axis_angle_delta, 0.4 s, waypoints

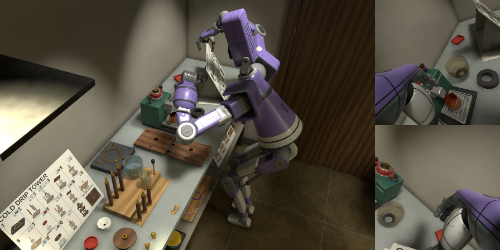R 422 -250 384, 0 0 -100, 99 15 0, 61, tips 15 9 125, 24 84 125, 7 85 126, -10 41 66. L 411 129 258, 0 0 -100, -75 66 0, 96, tips 15 10 124, 24 -101 126, 6 -104 125, -10 -40 66. Base. Camera -204 1511 1313, 30 -71 -64, -92 -40 1

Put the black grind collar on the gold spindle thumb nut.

right position: 0.0 0.0 0.0; rotation: 0.40 -0.12 0.91 0.6; gripper: 6.1; thumb: 0.0 -0.1 0.0; index: 0.0 -0.1 0.0; ring: 0.0 0.0 0.0
left position: 0.0 0.0 0.0; rotation: -0.64 -0.45 0.62 0.2; gripper: 9.5; thumb: 0.0 0.0 0.0; index: 0.0 -0.3 -0.1; middle: 0.0 0.0 0.0; ring: 0.0 0.0 0.0
base: -0.4 -4.7 0.0
